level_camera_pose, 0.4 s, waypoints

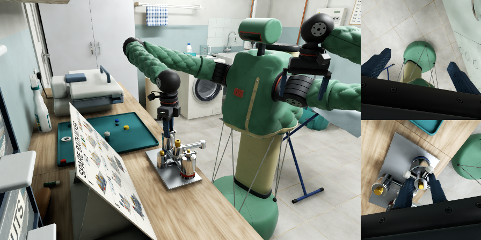R -39 421 821, 0 100 0, 34 0 94, 30. L 415 227 743, 0 100 1, -96 0 29, 110. Base. Camera 1384, 1 41 91, 100 -2 0
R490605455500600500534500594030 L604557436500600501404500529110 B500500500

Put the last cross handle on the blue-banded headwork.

R490605455500600500533500594045 L604557436500600500405500530110 B500501500
